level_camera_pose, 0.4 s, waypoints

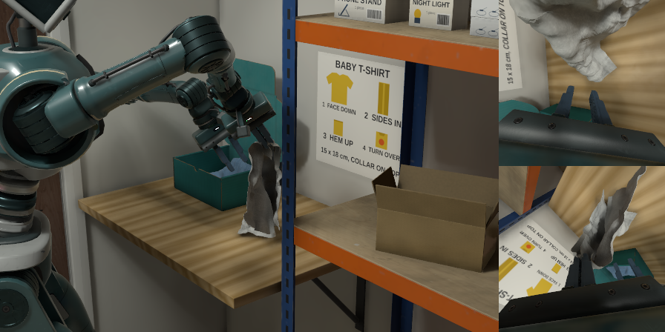R 37 495 1681, 46 76 46, -84 53 -5, 2. L -38 581 1791, 51 86 4, -81 49 -32, 30. Base. Camera 754, 0 31 95, 100 1 0
R509624670546576546416553495002 L490645698551586504419549468030 B500500500

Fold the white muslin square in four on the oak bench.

R513615669552572546420560496002 L492645698555583510423555467030
